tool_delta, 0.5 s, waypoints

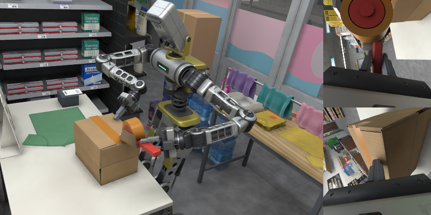R -139 739 1266, -49 56 -67, 45 82 35, 0. L 10 660 942, -97 24 0, 23 93 -29, 25. Base. Camera 956, 5 46 89, 99 -12 0

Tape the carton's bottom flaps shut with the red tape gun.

R500504503499500500500 L502471502497500504475 B500500500
